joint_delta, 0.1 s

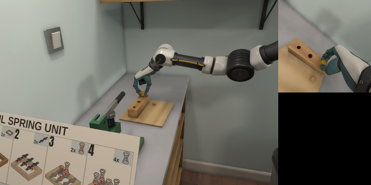R joints 38 38 57 29 -62 0, 560 -585 75, 0 0 -100, 94 -35 0, 11, tips 15 35 124, 24 61 125, 6 61 125, -10 41 58, -21 41 52. Torso joints 374. Base. Camera 617 372 518, -4 -91 -42, -100 6 -4

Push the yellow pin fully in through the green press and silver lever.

R505512536503462513489t502517494i498490497m500491496r499501499l500500499 B500500500
